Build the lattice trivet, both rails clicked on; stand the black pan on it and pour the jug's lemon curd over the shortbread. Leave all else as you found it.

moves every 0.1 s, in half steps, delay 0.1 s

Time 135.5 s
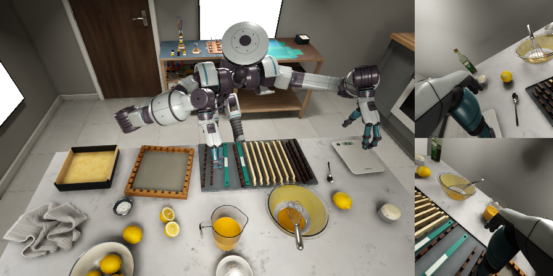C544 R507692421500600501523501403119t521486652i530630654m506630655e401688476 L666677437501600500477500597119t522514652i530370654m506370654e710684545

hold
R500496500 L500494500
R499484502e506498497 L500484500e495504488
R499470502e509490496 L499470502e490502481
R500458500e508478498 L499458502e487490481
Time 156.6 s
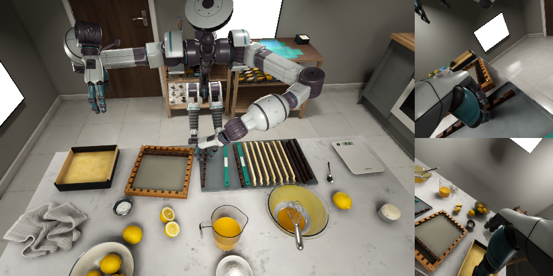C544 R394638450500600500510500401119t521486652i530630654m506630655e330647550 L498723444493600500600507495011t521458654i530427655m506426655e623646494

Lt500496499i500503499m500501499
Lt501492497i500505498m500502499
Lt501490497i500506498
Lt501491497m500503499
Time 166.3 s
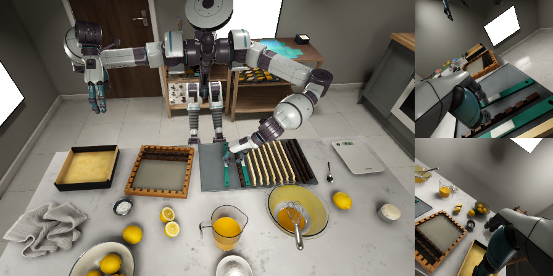C544 R394638450500600500510500401119t521486652i530630654m506630655e330646550 L533717432492600498599508508015t522460653i530425655m505425654e641657512

hold
hold
L498500508
L496500516498500499500
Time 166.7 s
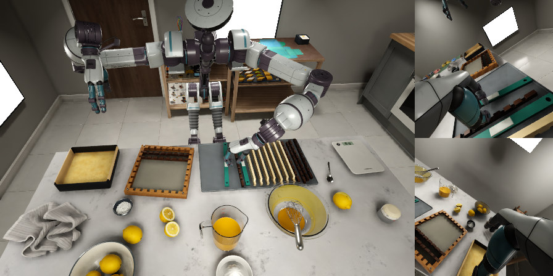C544 R394638450500600500510500401119t521486652i530630654m506630655e330646550 L534718432492600499599508507015t522460653i530425655m505425654e641658512

L495504520
L498506520
L499508513
L500506504
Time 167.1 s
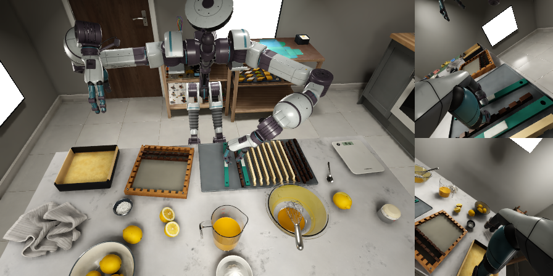C544 R394638450500600500510500401119t521486652i530630654m506630655e330646550 L533718436493600498599507507015t522460653i530425655m505425654e643658514

L496504500
L492502498
L486502497e493494492
L483502497
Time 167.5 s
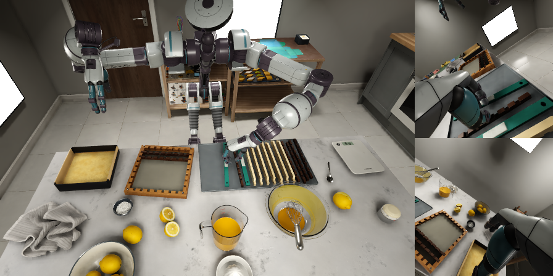C544 R394638450500600500510500401119t521486652i530630654m506630655e330646550 L532719436493600498599507507015t522460653i530425655m505425654e643658513

L485502498t500500501
L488502500
L494498499
L499496497
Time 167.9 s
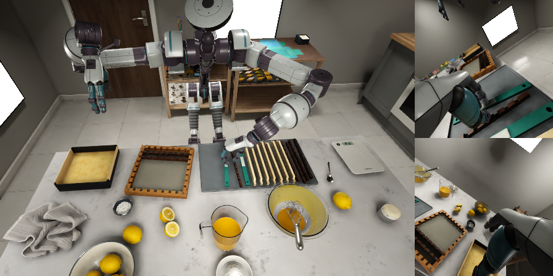C544 R394638450500600500510500401119t521486652i530630654m506630655e330646550 L529719436493600498600507507015t521460654i530425655m505425654e641657512

L506492490501498498500
L513492480500498496500
L519496470500500496500t500500499
L523500467501502494500
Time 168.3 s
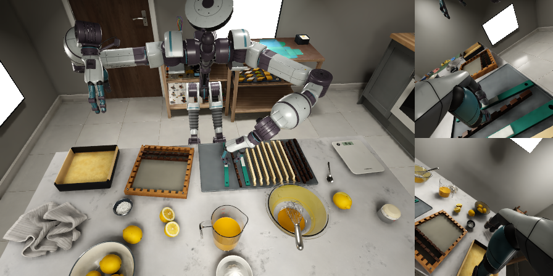C544 R394638450500600500510500401119t521486652i530630654m506630655e330646550 L531717433495600498600505508015t521460654i530425655m505425654e640656511

L520502472501500494500
L513502480e493490492
L506500490499500497500
hold
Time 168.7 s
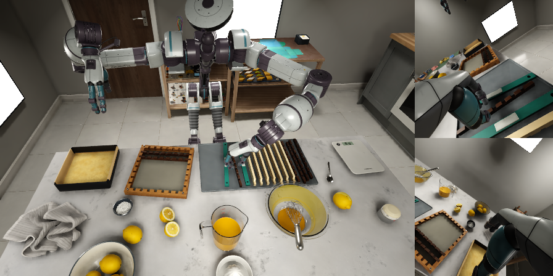C544 R394639450500600500510500401119t521486652i530630654m506630655e330646550 L535718428498600499600502508015t522460653i530425655m505425654e639656508

hold
hold
L499502513500498500500
L498502529499494502500
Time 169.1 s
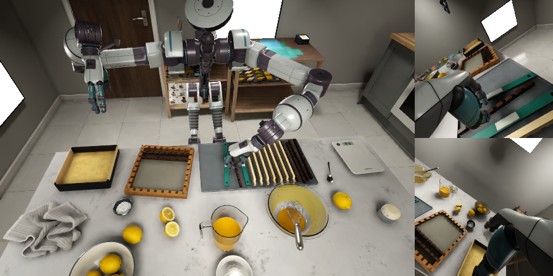C544 R394638450500600500510500401119t521486652i530630654m506630655e330646550 L535718428499600499600501508015t522460653i530425655m505425654e638655508

L496502539499492502500
L498502540500494500500
L497506526
L498512508
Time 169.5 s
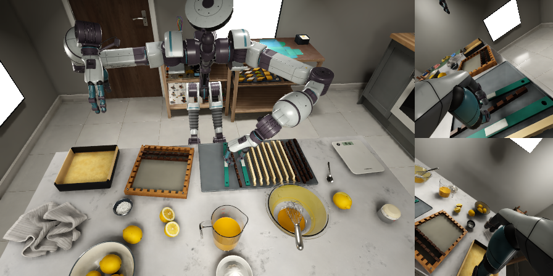C544 R394638450500600500510500401119t521486652i530630654m506630655e330646550 L534718435498600498599502512015t522460653i530425655m505425654e642655513

L500518500
L501518498
L500516500e500502500
L500512500
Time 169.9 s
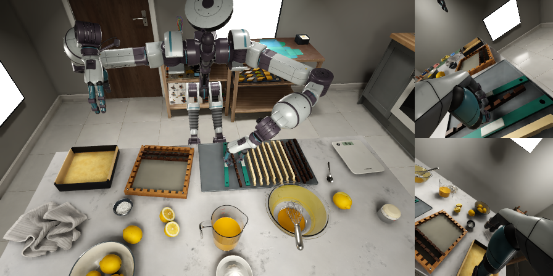C544 R394639450500600500510500401119t521486652i530630654m506630655e330646550 L534722436498600499599502512015t522460653i530425655m505425654e643656513

L500506500
L500502500
hold
hold
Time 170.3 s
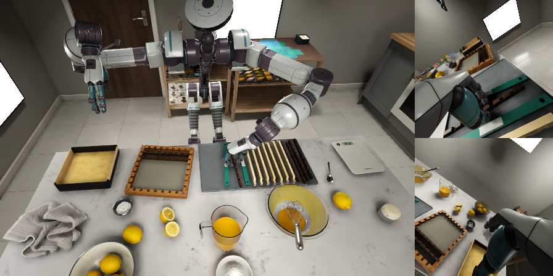C544 R394638450500600500510500401119t521486652i530630654m506630655e330646550 L534723436498600499599502512015t522460653i530425655m505425654e642656513

Lt500498500i500503500m500503500
Lt500496500i500505500m500505500
Li500505500
Lt500497500m500503500
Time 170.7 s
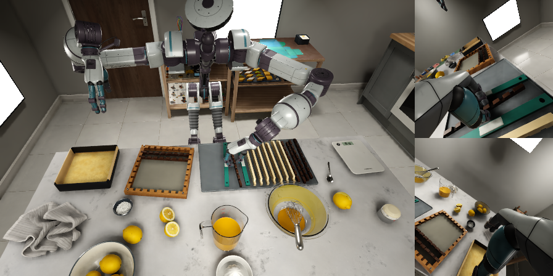C544 R394638450500600500510500401119t521486652i530630654m506630655e330646550 L534723436498600499599502512009t522457653i530428655m505428654e642656513

Lt500499500m501500500
Lt500494498i499504498m501501499
Lt501490496i499506497m500503498
Lt501490496i500506497
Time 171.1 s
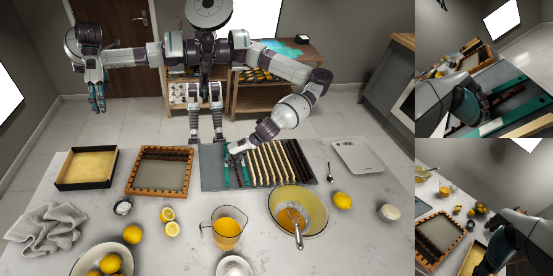C544 R394638450500600500510500401119t521486652i530630654m506630655e330646550 L534723436498600499599502512007t521456653i530430654m506429654e642656513

Lt501490497i500507498m500504499
L500498500t501491498
L500492500
L500484500
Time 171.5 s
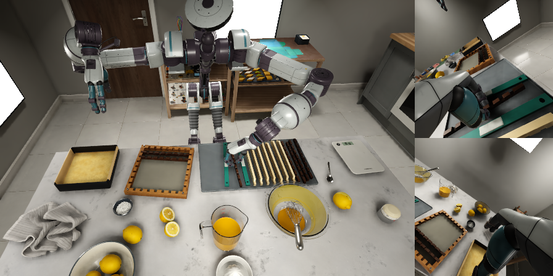C544 R394638450500600500510500401119t521486652i530630654m506630655e330646550 L534723436498600499599502512006t522456652i530430654m506429654e642656513

L497470501499498502500
L493452501500496500500
L479450500500492500500e497468494
L462462499500484500500
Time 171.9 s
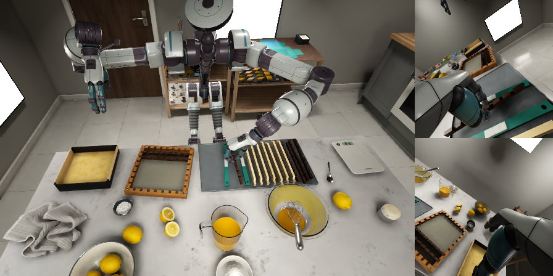C544 R394638450500600500510500401119t521486652i530630654m506630655e330646550 L533715436498600498599502514006t521456653i530430654m506429654e643654513

L444480498500476500500
L428492498500470500500
L419500498498464499500e468472466
L413502499498462499500e457466458
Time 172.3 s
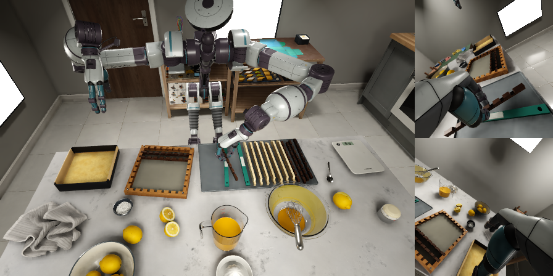C544 R394638450500600500510500401119t521486652i530630654m506630655e330646550 L520711435499600498595502533006t521456653i530430654m506429654e639649509

L410500500497462501500e450470454
L409500499497462501500
L410500497497462501500
L411500496498462499500
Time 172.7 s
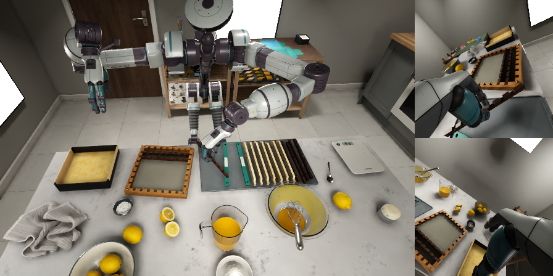C544 R394638450500600500510500401119t521486652i530630654m506630655e330647550 L501711435500600497582502558006t522456653i530430654m506429654e629643499

L411502498498462499500
L410500497498462499500e414500445
L410500497497460498500e409500446
L410500497497460498500e399500448
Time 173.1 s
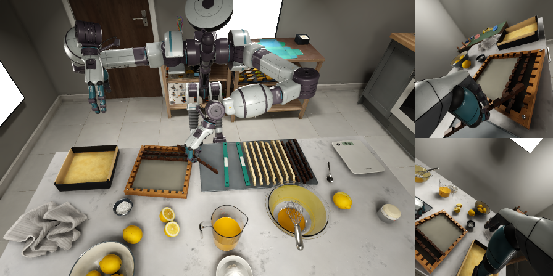C544 R394638450500600500510500401119t521486652i530630654m506630655e330646550 L485711435501600497565502576006t522456653i530430654m506429654e613642488

L410502497497462498500e392504451
L410502497498462499500e383504455
L410500497499462497500e380502460
L411502498497462496500e374502466
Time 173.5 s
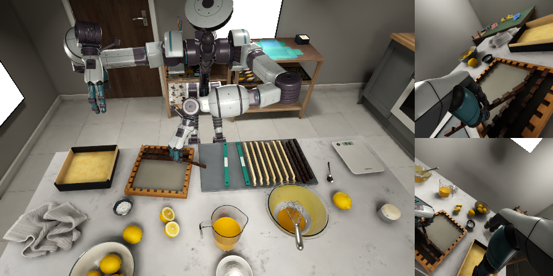C544 R394638450500600500510500401119t521486652i530630654m506630655e330646550 L463711434502600496538502593006t522456653i530430654m506429654e590643477

L417504497497464496500e379504474
L429508497498468499500e395506482
L446512497498476499500
L466512499498486499500
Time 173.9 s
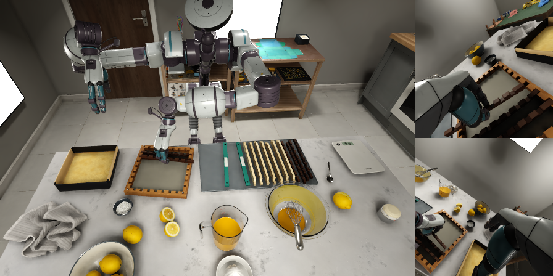C544 R394638450500600500510500401119t521486652i530630654m506630655e330646550 L447712434504600497514503599006t522456653i530430654m506429654e566644472

L484512500498492499500
hold
L500500500
hold
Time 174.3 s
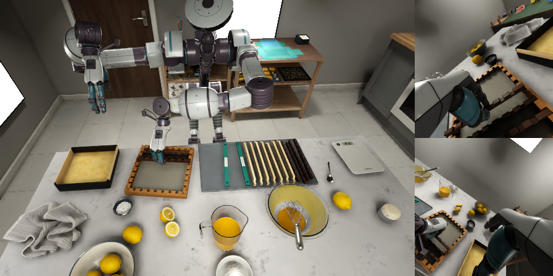C544 R394638450500600500510500401119t521486652i530630654m506630655e330646550 L444714433505600496508503600006t522456653i530430654m506429654e559645471

hold
L498504499
L497508498501500498500
L498510499
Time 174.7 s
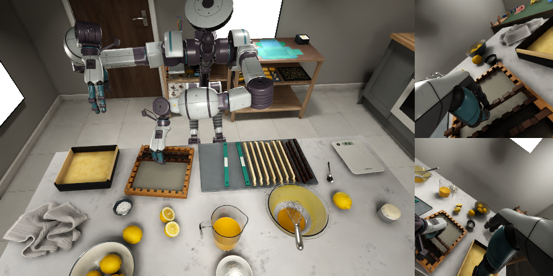C544 R394638450500600500510500401119t521486652i530630654m506630655e330646550 L443714433505600496509503600006t522456653i530430654m506429654e559645471

L499510497
L498510499
L496510500
L497512501499500502500
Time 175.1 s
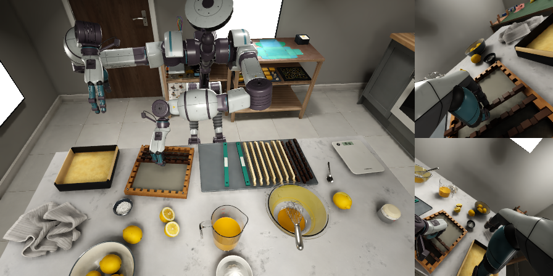C544 R394638450500600500510500401119t521486652i530630654m506630655e330646550 L443717433506600496509503600006t522456653i530430654m506429654e558647471

L500514500500500504500
L502516501502500505500
L502516501500500504500
Le504500500
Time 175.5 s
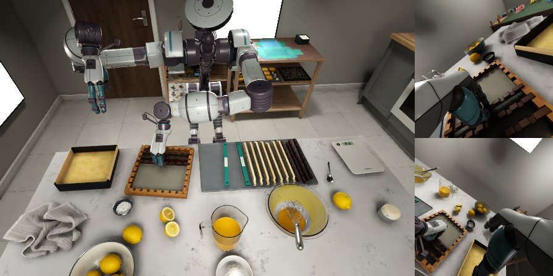C544 R394638450500600500510500401119t521486652i530630654m506630655e330646550 L443720433503600497508503600006t521456653i530430654m506429654e559649471

L500504500
L500500500
hold
Lt501492498i500504499
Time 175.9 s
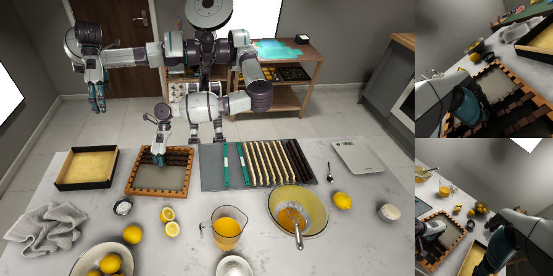C544 R394638450500600500510500401119t521486652i530630654m506630655e330646550 L443720433502600496508504600006t521456653i530430654m506430654e559649471

Lt500497499i500501499m500501499
Lt500501500i500499500m500499500
hold
Lt500501500m500499500
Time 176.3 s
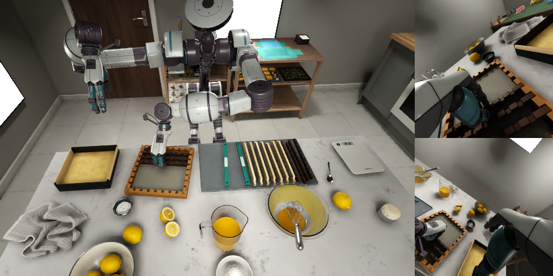C544 R394638450500600500510500401119t521486652i530630654m506630655e330646550 L443720433502600496508504600008t521457653i530429654m506429654e559649471

Lt500501500i500499500m500499500
Lt500503500i500498500m500498500
Li500498500
Lt500503500
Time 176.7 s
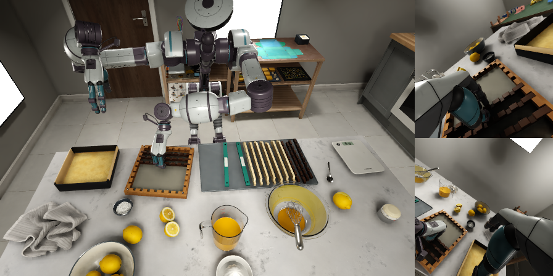C544 R394638450500600500510500401119t521486652i530630654m506630655e330646550 L443720433502600496508504600010t521457653i530428654m506427654e559649471

Lt500503500
hold
L499490502t500504501
L500476500
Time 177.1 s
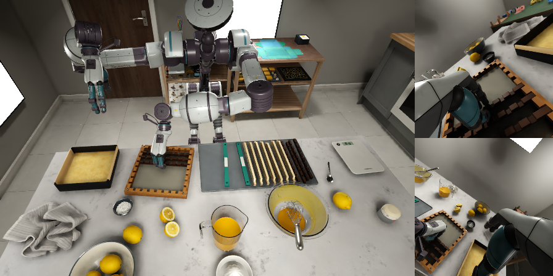C544 R394638450500600500510500401119t521486652i530630654m506630655e330646550 L443720433502600496508504600011t522458652i530426655m506426654e559649471

L504456500
L511444501500498500500t500501500i500499500m500499500e511466501
L529454502500492500500t500498500m500498500e521466503
L547470501500486500500i500498500
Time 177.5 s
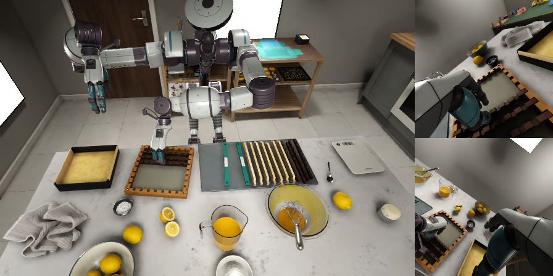C544 R394638450500600500510500401119t521486652i530630654m506630655e330646550 L444711433502600496507504600015t521461653i530426655m506426654e560645471

L573486500500480500500i500499500
L593496502500476500500e566496509
L606502502500472500500e576496513
L613502504501470498500e576500515
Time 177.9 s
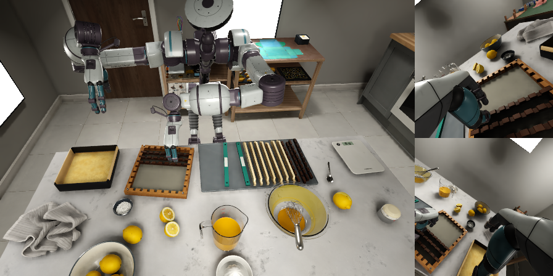C544 R394639450500600500510500401119t521486652i530630654m506630655e330646551 L461708434502600496492505600014t522459653i530425655m506424655e571643473

L613502504501470498500e579500519
L611500503501470498500e575496521
L613500504501470498500e571498524
L613500504499470497500e572500527
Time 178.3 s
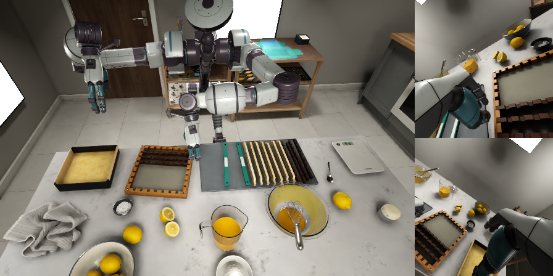C544 R394638450500600500510500401119t521486652i530630654m506630655e330646550 L485708434503600496470504595014t522459653i530425655m506424655e588642477

L613500504499470497500e573500529
L613502504501470498500e575502533
L614502502501470498500e572502536
L612500501499470497500e572500538
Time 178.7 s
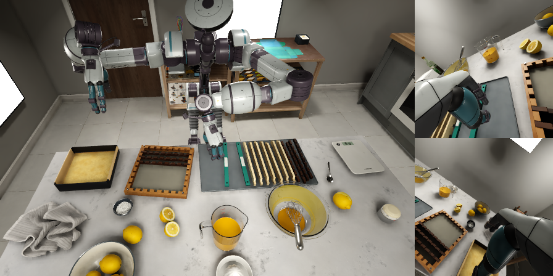C544 R394638450500600500510500401119t521486652i530630654m506630655e330646550 L509708435503600496450505587014t522459653i530425655m506424655e604643483

L611500503499470497500e565494539
L612502505501470498500e563468542
L613500504500470500500e560466545
L611498503498470499500e560482548
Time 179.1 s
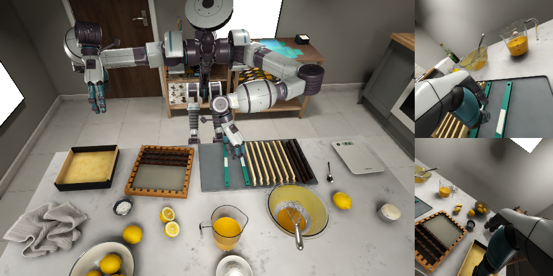C544 R394638450500600500510500401119t521486652i530630654m506630655e330646550 L533708436504600496432506573014t522459653i530425655m506424655e619640492

Re497502501 L611500503499470497500e552478545
L611500503501470498500e551470547
L610504504501470498500e552482550
Re499498502 L612498501499470497500e551494549
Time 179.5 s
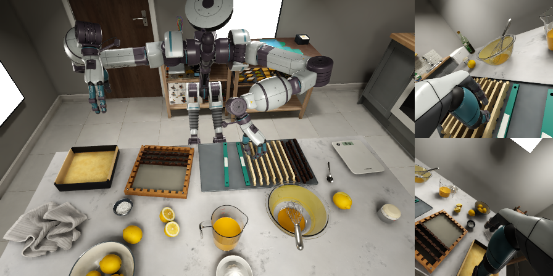C544 R394639450500600500510500401119t521486652i530630654m506630655e330646550 L557709436505600497418506557014t522459653i530425655m506424655e632635502

L613500504499470497500e550500551
L612506505501470498500e546510549
L608492499498470499500e540504548
L611500503499470497500e536508546
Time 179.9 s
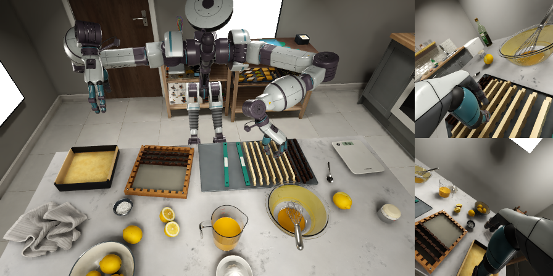C544 R394638450500600500510500401119t521486652i530630654m506630655e330646550 L581708437506600498407507537014t522459653i530425655m506424655e643635514

L611500503499472497500e537508548
L611502503499472497500e534504546
L610506504501470498500e528504541
L606510502501470498500e525510537
